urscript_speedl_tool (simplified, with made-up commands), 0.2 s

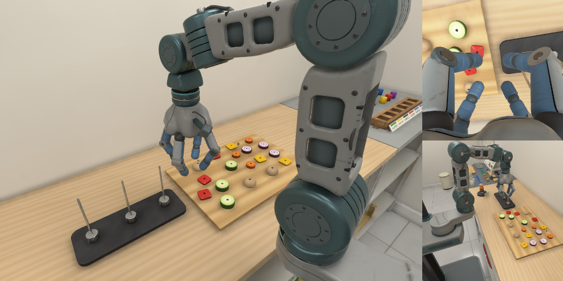R -55 354 484, 0 100 0, -95 0 31, 48, tips 0 -34 158, 34 0 158, 0 34 157, -34 0 157. Base. Camera 516, 0 52 86, 100 1 0

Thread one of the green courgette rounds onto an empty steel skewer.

speedl(in_tool([-0.036, -0.110, 0.119, -0.01, 0.01, 0.68]), a=5)
rq_move(178)
set_thumb([0.000, 0.000, 0.000])
set_index([0.000, 0.000, 0.000])
set_middle([0.000, 0.000, 0.000])
set_ring([0.000, 0.000, 0.000])
set_base([0.000, 0.000, 0.00])
